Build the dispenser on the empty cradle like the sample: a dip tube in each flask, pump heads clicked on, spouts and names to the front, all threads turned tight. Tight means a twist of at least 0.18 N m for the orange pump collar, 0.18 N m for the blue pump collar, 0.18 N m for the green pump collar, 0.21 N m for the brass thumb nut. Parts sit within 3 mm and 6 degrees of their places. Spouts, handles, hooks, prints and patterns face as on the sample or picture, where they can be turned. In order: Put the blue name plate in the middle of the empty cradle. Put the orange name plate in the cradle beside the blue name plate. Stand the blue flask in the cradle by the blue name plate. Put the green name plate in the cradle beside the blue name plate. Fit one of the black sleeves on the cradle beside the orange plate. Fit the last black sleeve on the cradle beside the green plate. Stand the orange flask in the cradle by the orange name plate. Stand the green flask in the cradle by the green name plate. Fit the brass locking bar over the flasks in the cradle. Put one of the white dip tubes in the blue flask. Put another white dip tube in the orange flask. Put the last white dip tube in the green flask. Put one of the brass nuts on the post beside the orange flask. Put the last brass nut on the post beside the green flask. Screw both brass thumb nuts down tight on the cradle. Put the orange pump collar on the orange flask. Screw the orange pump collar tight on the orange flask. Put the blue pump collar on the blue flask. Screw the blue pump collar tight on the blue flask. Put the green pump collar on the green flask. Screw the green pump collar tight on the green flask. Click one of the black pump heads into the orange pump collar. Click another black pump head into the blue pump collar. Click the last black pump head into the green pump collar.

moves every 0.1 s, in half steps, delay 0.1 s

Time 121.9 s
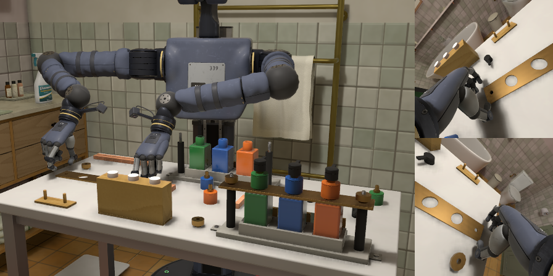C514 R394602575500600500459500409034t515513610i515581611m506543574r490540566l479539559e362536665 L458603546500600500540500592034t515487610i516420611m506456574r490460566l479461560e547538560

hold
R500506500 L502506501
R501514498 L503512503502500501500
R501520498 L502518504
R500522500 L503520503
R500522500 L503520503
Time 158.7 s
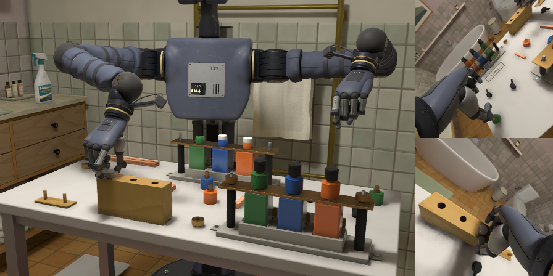C514 R442586505500600500459500409022t517521607i517573607m506544574r490540566l479539559e401524589 L580560523500600500562500579036t515488612i515418613m506457574r490460566l479461560e631529610

Ri500495500
Rt500503500i500495500
Ri500495500
Ri501495500
Rt501502500i501495500
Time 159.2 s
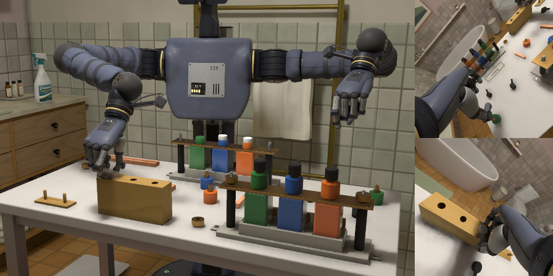C514 R443586505500600500460500409013t517526607i517566608m506543574r490540566l479539559e401524589 L580560523500600500562500579036t515488612i515418613m506457574r490460566l479461560e631529610

Rt501503500i501495500
Rt500500499i500499499
Rt500502498i500497498m500500499r500500499l500501500
Rt500506497i501494496m500500497r500500497l501501498
Rt500508497i501493496
